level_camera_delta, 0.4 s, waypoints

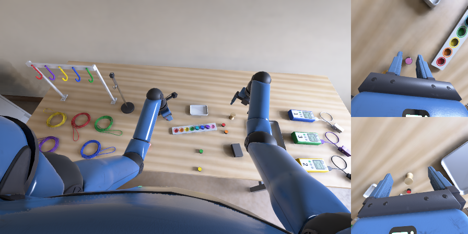R 378 721 509, -3 100 5, 81 5 -58, 94. L -41 771 477, 25 96 11, 42 0 -91, 38. Camera 803, 0 85 52, 100 0 0

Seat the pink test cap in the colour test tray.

R500500500 L500510499500500500462
